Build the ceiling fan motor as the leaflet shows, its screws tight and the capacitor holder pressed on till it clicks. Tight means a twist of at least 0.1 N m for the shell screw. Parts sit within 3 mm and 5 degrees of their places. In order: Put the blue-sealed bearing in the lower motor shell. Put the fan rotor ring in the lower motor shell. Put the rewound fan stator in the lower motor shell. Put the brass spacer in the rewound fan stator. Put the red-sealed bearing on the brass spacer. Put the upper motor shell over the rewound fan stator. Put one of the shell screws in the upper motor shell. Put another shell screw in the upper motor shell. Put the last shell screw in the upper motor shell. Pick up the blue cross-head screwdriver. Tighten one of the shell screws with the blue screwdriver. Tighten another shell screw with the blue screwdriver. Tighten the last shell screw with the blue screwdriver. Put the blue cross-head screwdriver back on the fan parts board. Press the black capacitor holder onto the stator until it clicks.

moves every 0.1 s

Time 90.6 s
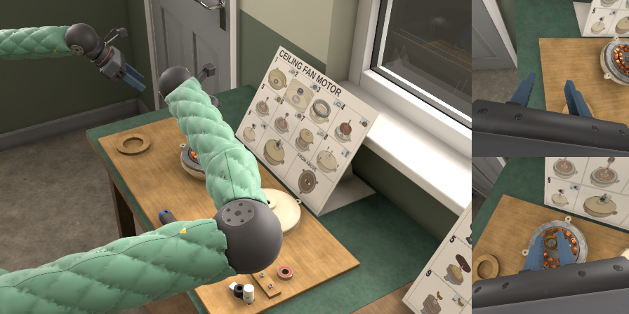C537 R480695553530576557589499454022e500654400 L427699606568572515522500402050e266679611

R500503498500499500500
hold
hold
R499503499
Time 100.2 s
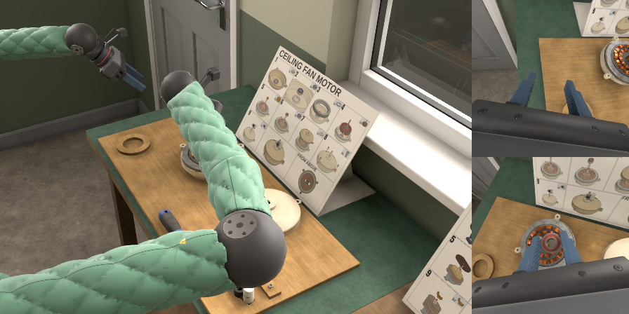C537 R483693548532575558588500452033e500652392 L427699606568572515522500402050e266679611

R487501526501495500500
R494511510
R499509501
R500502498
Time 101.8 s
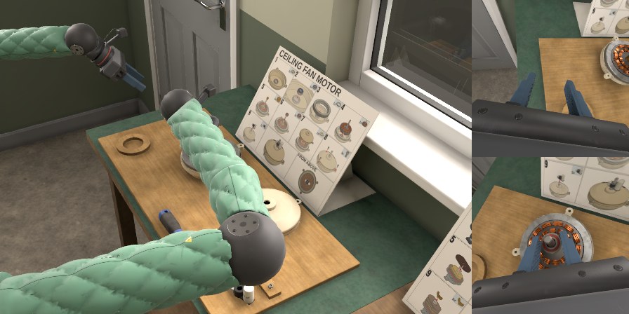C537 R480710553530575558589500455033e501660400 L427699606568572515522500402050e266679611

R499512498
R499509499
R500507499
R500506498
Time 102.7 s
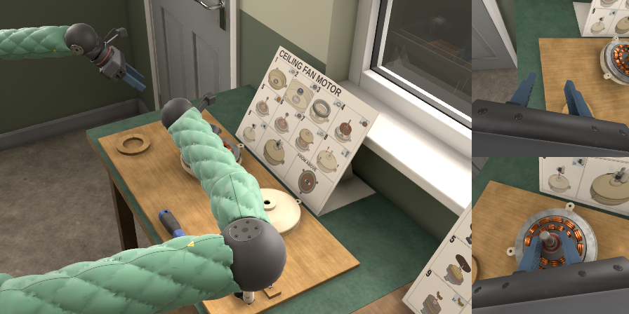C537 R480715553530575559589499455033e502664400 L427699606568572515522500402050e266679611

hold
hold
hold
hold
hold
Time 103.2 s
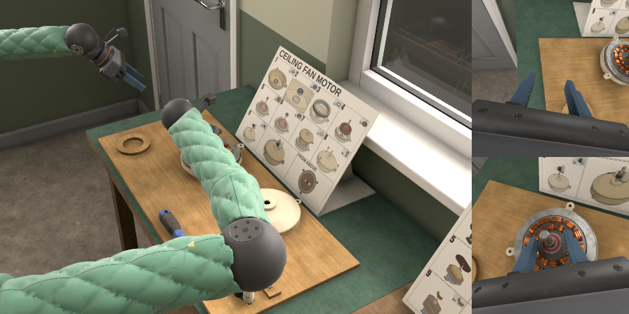C537 R480715553530575559589499455044e502664400 L427699606568572515522500402050e266679611

hold
hold
hold
R500498498
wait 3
R499490499
R499479499
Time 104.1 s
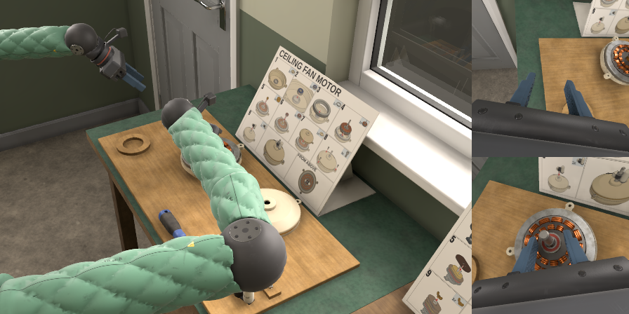C537 R480714553530575559589499455044e501663400 L427699606568572515522500402050e266679611

R500466499e497484502
R501459497e496480501
R506459488500501500500e498483491
R514469478500501500517e501491480
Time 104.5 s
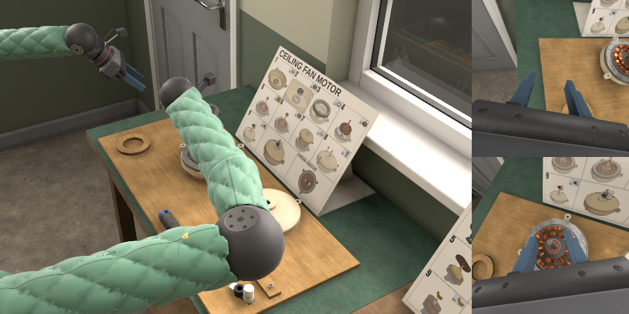C537 R481699551531575558589499454044e500655398 L427699606568572515522500402050e266679611

R523485467501501500500e504501469
R528502459501501500500e506511461
R531511455e506516456
R531512455500501500500e504515456
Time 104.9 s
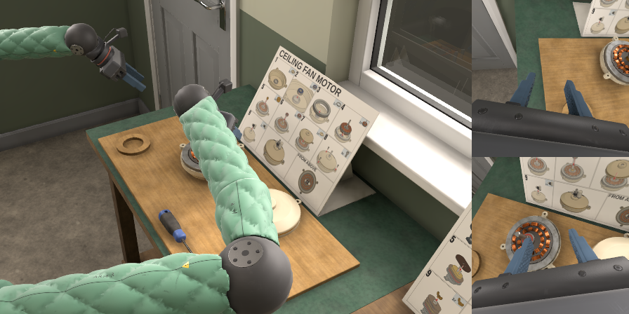C537 R493698535532575559588500453061e502657379 L428699606568572515522500402050e266679611

R530510457e502515458
R530511456500502499500e500514458
R530511456e498513459
R530512456501501500500e497516458
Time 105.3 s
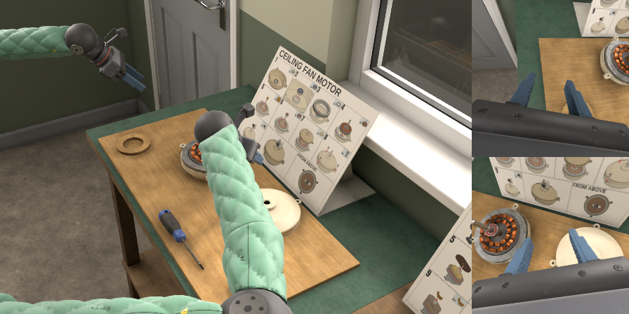C537 R506703517533574558587499451061e502662359 L427699606568572515522500402050e266679611

R528514459501501500500e496516462
R526518463e496517467
R516519476e497513482
R506518489
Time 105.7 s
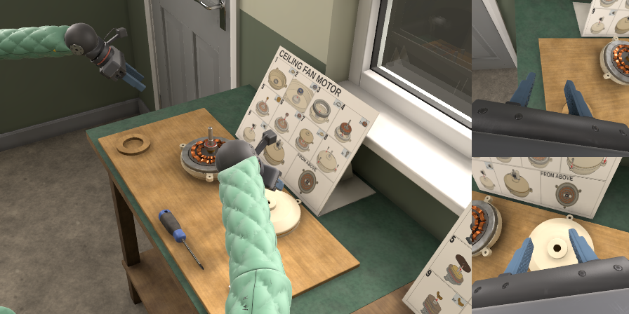C537 R516710503534573559587500451061e500667344 L427699606568572515522500402050e266679611

R501512496
hold
hold
hold
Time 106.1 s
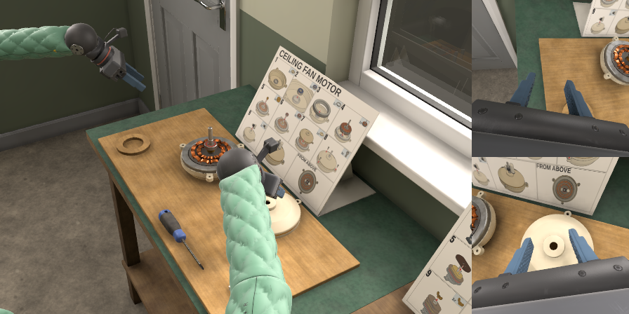C537 R517714502534574559587499451061e500669343 L427699606568572515522500402050e266680611

R500503499
R500509499
R500514499
R499515499
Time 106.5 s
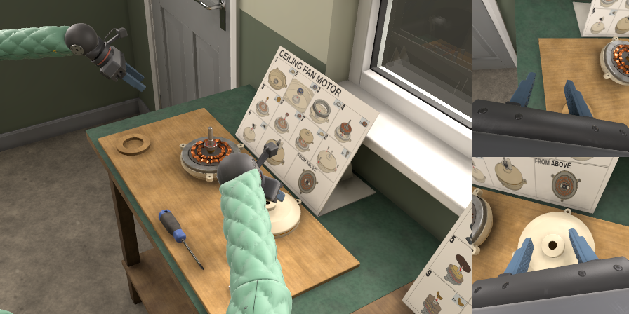C537 R517716502534574558587499450061e500671343 L427699606568572515522500402050e266680611

R499514499
R500511498
R500505498
hold
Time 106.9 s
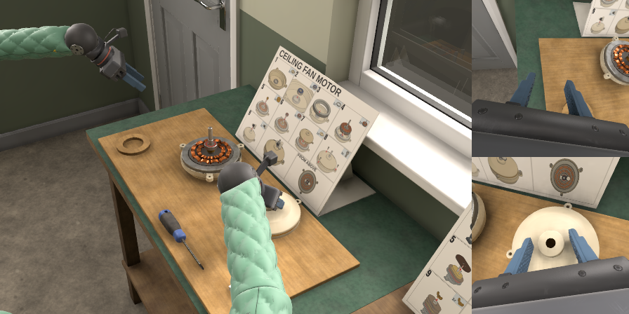C537 R517722502534574559587499451061e500674343 L427699606568572515522500402050e266680611

hold
R499498499500500500460
R499499499500500500460
R500499499500500500460
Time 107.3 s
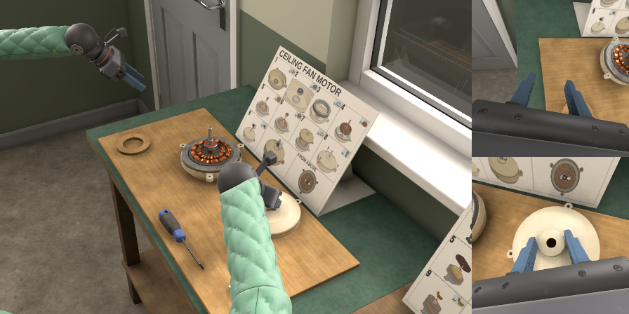C537 R517722502534574559587499451047e500674343 L427699606568572515522500402050e266680611

R500499499500500500490
R500499499500500500490
R500499499500500500490
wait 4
R500490499e501495504
R499480500e501491505
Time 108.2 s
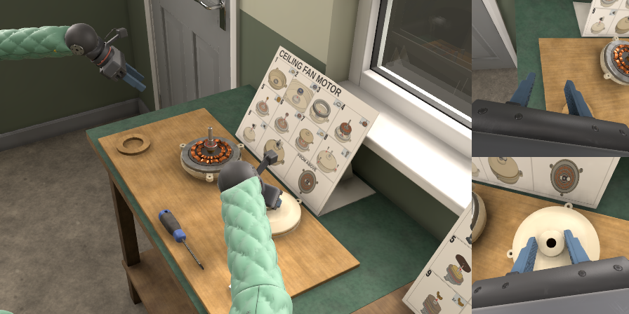C537 R517721502534574558587499451047e500673343 L428699606567572515522500402050e266679611

R497464502e500484506
R494453504e500483509
R490448511e501480516
R486452518e502478524
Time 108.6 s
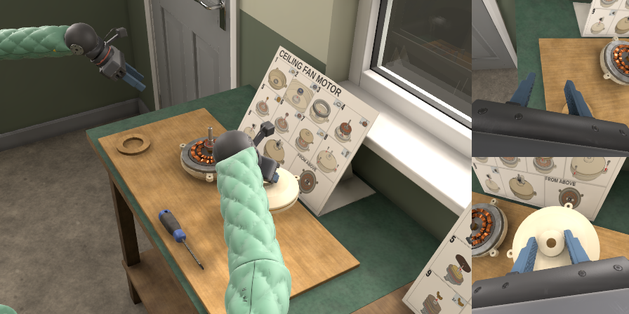C537 R514703506534574558587499450047e500665346 L427699606568572515522500402050e266679611

R480459526e503480533
R476466531e503481539
R473473536e503483545
R471479538e503488547
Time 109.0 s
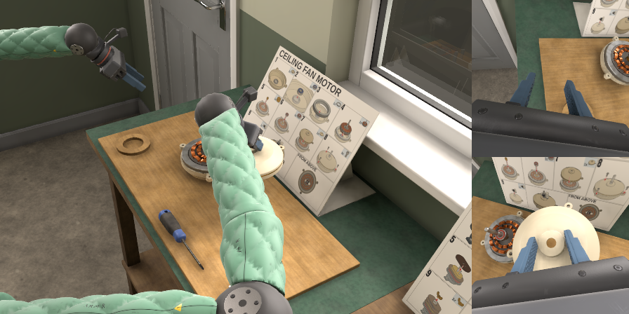C537 R505691518534574558587499450047e501656360 L427699606568572515522500402050e266679611

R469483540e502490549
R470486540e500491550
R470488540501500500500e498491550
R469488541e496492552
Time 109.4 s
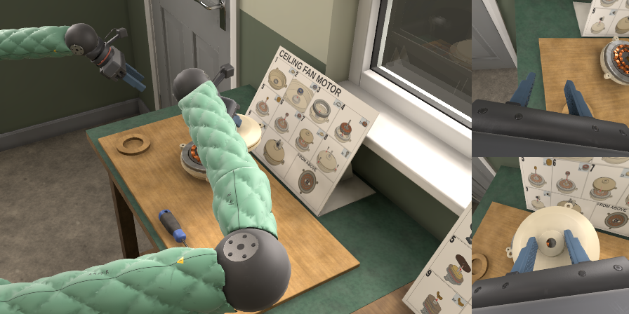C537 R491686538534574558587500450047e501650380 L427699606568572515522500402050e266679611

R469488540e494492552
R470493538e493495550
R480507525e496503535
R489522512e500513521
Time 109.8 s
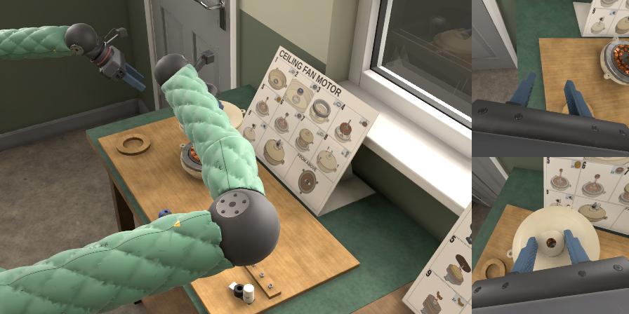C537 R481687553534574558587499450047e498647398 L427699606568572515522500402050e266679611

R497526501e503518510
R500519498e503515506
R500508498e501508506
R498500498
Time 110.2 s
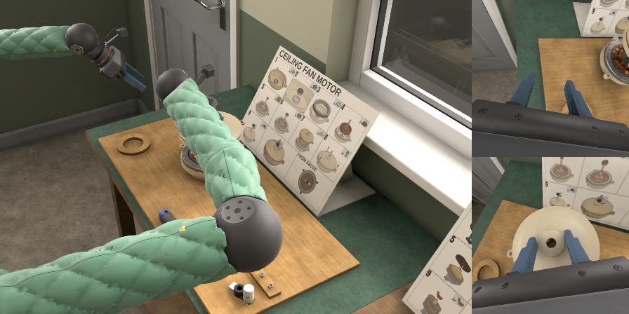C537 R481695553534574558587500450047e499652400 L428699606568572515522500402050e266679611

hold
R499497498
R500498498
R500502498500500499500
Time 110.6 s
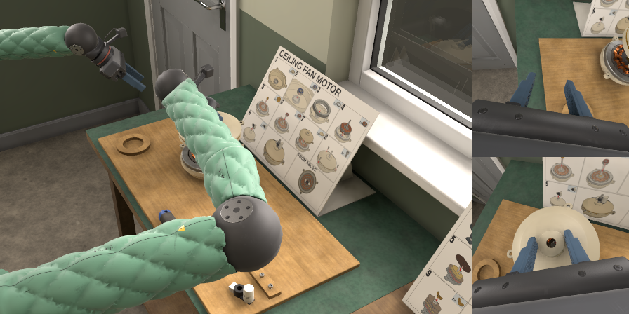C537 R480695553534574558587500450047e499652400 L427699606568572515522500402050e266679611

R499506498
R499508499
R499507499
R499508498
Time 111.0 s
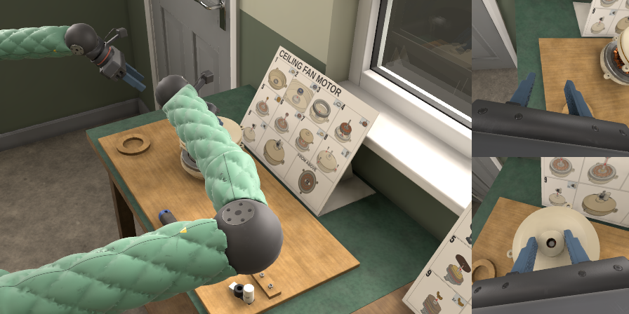C537 R480700553534574558587499450047e499654400 L427699606568572515522500402050e266679611

R499509498
R499512498500500500500
R499514498e501510507
R499516498e501510506
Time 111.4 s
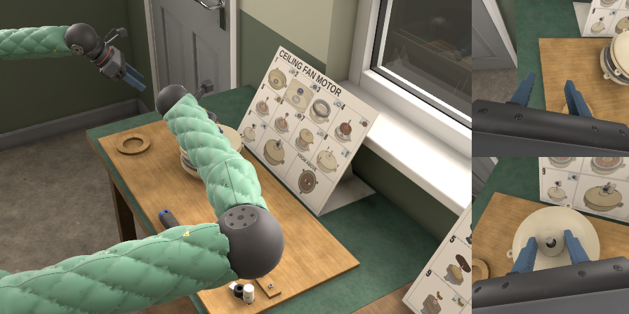C537 R480706553534574558587499450047e500657401 L427699606568572515522500402050e266679611

R500515498
R500512498
R500507499
R499505499
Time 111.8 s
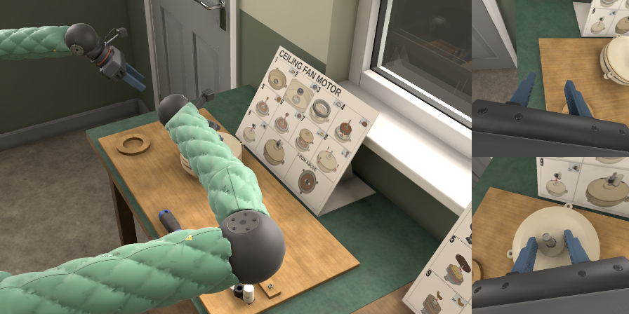C537 R480712553534574558587499450047e501660401 L427699606568572515522500402050e266679611

R499505498
hold
hold
hold
R500501499499500500511
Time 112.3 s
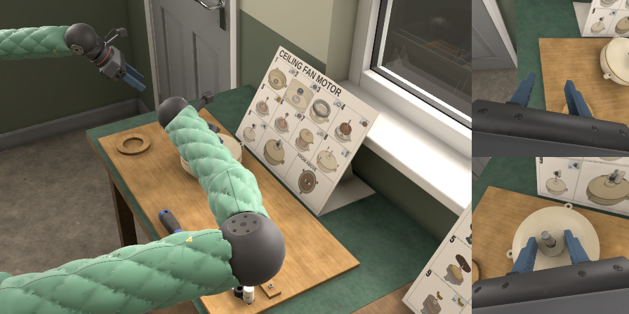C537 R480713553534574558587499450047e501662401 L427699606568572515522500402050e266679611

hold
R500500499
hold
hold
hold
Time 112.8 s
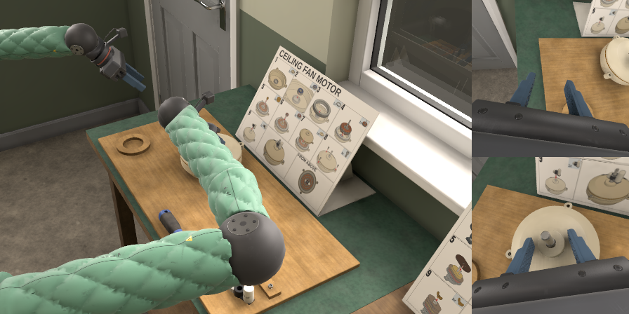C537 R480714553534574558587499450058e501662402 L427699606568572515522500402050e266679611

R499490498
R499480498
R500467498499501501500e496483504
R501460496498503502464e495479503
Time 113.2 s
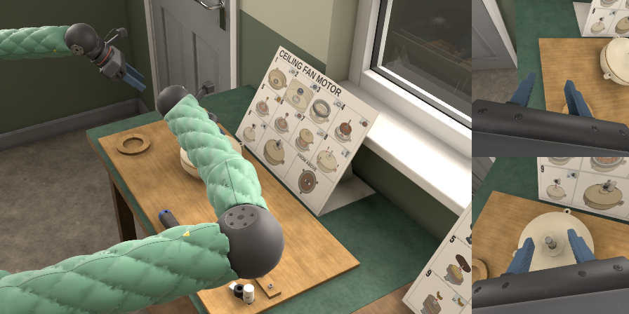C537 R481707553534575557587499450058e500657401 L427699606568572515522500402050e266679611

R504465482495505505500e497482494
R508478466492507508500e500489484
R513493454492508509500e503496473
R515506448492508508500e504502469
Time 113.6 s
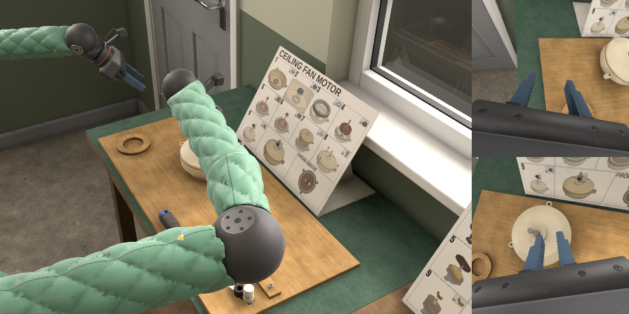C537 R484698538531584545581502441022e500651393 L427699606568572515522500402050e266679611

R516511446492508508500e505508466
R515512447492507508500e504509466
R514513447492507508500e503508465
R514512447492507507500e502508465
